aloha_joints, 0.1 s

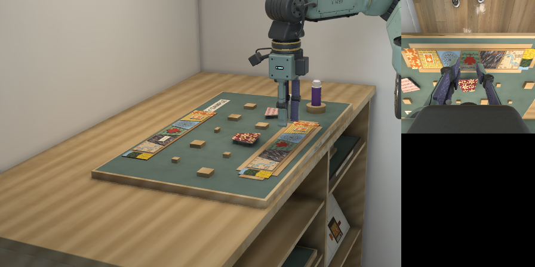R joints 85 110 -66 136 -59 92 64, 514 -51 94, 0 -1 -100, 15 99 -1, 35. Torso joints 618. Camera 261 1292 527, 30 -89 -33, -95 -31 -4
[1.481, 1.919, -1.148, 2.372, -1.031, 1.602, 1.119, 0.29, 0.618]

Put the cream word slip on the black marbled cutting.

[1.331, 1.894, -1.186, 2.396, -1.072, 1.580, 1.276, 0.22, 0.618]
